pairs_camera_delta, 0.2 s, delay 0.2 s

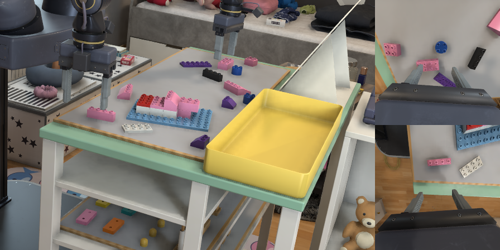R -219 -54 1339, -12 92 37, 97 19 -18, 74. L 113 -219 1904, -12 92 37, -53 25 -81, 74. Base. Camera 545, 12 -92 -37

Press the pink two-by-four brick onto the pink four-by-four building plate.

R: position x=+0 y=+0 z=+0 | L: position x=+10 y=-8 z=+27 rotation rx=+1.2 ry=-8.7 rz=-3.4 | base forward=+0 left=+0 turn_left=+0.0
